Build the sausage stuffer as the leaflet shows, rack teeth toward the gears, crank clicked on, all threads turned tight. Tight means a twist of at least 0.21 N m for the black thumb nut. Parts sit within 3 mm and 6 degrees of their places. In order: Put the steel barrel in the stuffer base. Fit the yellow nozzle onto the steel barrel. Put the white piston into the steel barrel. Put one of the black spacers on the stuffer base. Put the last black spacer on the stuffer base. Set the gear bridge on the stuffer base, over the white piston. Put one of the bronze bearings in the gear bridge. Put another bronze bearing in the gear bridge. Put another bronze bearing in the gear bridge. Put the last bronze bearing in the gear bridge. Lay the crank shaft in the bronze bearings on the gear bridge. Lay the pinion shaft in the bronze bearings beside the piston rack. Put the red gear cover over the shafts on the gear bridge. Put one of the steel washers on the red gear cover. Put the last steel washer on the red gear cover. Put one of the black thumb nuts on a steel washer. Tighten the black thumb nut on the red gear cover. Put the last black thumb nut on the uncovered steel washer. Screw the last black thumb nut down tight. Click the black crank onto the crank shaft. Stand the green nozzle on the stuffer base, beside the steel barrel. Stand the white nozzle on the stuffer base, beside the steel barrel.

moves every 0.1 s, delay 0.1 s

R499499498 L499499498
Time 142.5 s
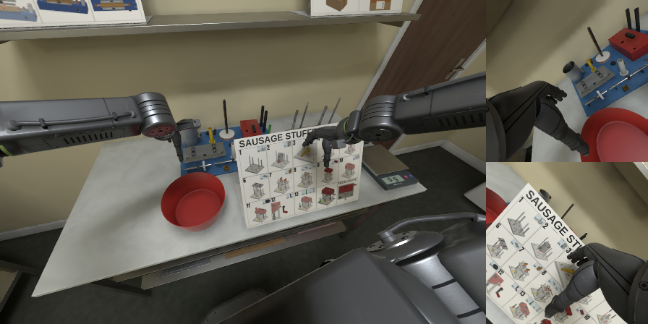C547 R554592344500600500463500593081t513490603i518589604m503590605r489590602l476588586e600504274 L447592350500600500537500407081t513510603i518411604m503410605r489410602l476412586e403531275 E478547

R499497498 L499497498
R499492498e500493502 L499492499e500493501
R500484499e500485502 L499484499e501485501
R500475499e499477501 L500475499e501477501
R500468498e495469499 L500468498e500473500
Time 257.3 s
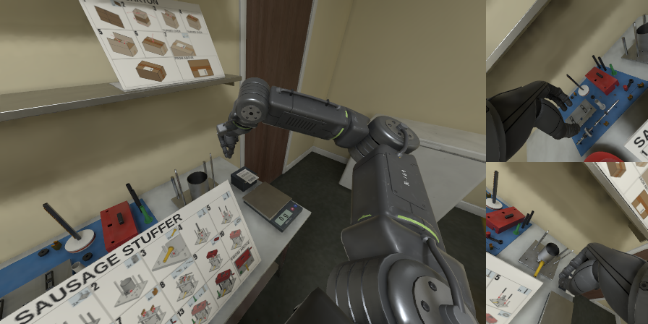C535 R487570359500600500440500580000t512532603i516540605m505537557r492534551l482534546e571546331 L379570278500600499560500420032t512483605i520439605m505439605r492466556l482468550e381539181 E463535

Ri500501500 B502489482
B502492485
B506484473
B510475457
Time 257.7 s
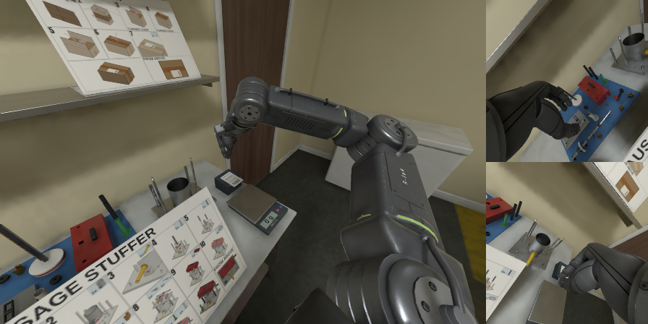C535 R486569358500600501440500580000t512532603i516540605m505537557r492534551l482534546e572546333 L378570277500600500560500420032t512483605i520439605m505439605r492466556l482468550e382540183 E463535

B511469449
Ri500501500 B511470451
B508477463
B504489481
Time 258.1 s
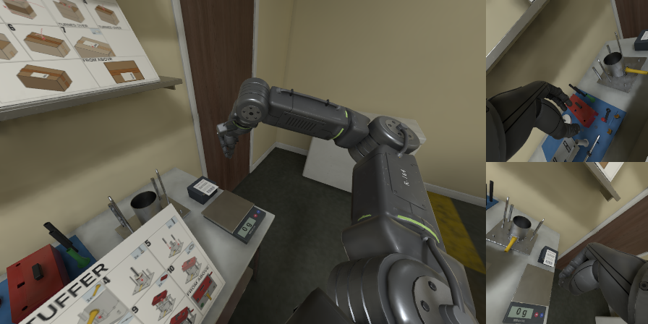C536 R487571358500600499440501580000t512532603i516540605m505537557r492534551l482534546e570546328 L379570277500600499560499420032t512483605i520439605m505439605r492466556l482468550e380538179 E463535

B504493487
B509486475
Ri500501500 B515476458
B518470450
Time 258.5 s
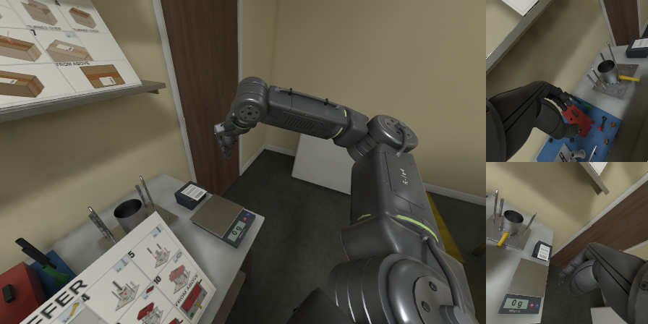C534 R487568359501600502440499580000t512532603i516540605m505537557r492534551l482534546e573546337 L379571278501600501560500420032t512483605i520439605m505439605r492466556l482468550e384540185 E463535

B518471452
B513478465
B506490484
Ri500501500
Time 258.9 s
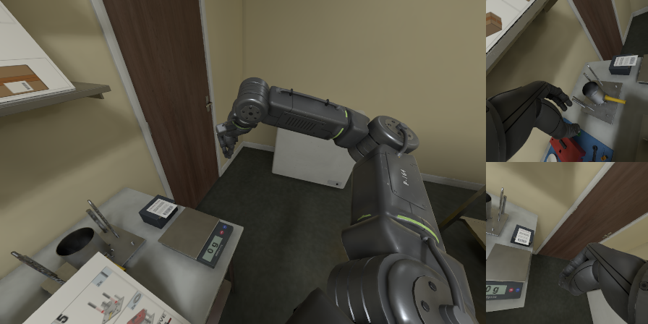C536 R486571357500600499440501580000t512532603i516540605m505537557r492534551l482534546e571545326 L378570276499600498560499420032t512483605i520439605m505439605r492466556l482468550e379539178 E463535

hold
hold
hold
hold
